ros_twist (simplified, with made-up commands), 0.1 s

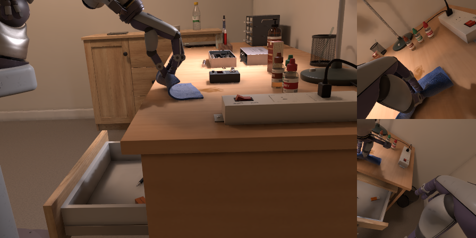R 477 137 960, 0 0 -100, 80 60 0, 106, tips 16 -12 136, 28 115 137, 6 116 138, -18 116 134. L 469 495 805, 2 3 -100, -40 -92 -4, 0, tips 18 -48 135, 23 -63 139, 5 -61 138, -12 -55 134. Camera 1140 126 942, -81 48 -32, 52 85 -5

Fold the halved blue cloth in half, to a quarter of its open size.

right_twist: {linear: {x: 0.000, y: 0.000, z: 0.000}, angular: {x: 0.00, y: 0.00, z: 0.00}}
right_gripper: {position: 0.106}
right_thumb: {thumb_x: 0.000, thumb_y: 0.000, thumb_z: 0.000}
right_index: {index_x: 0.000, index_y: 0.000, index_z: 0.000}
right_middle: {middle_x: 0.000, middle_y: 0.000, middle_z: 0.000}
right_ring: {ring_x: 0.000, ring_y: 0.000, ring_z: 0.000}
left_twist: {linear: {x: 0.032, y: 0.087, z: 0.016}, angular: {x: -0.46, y: 0.19, z: 0.16}}
left_gripper: {position: 0.000}
left_thumb: {thumb_x: 0.000, thumb_y: 0.000, thumb_z: 0.000}
left_index: {index_x: 0.000, index_y: 0.000, index_z: 0.000}
left_middle: {middle_x: 0.000, middle_y: 0.000, middle_z: 0.000}
left_ring: {ring_x: 0.000, ring_y: 0.000, ring_z: 0.000}
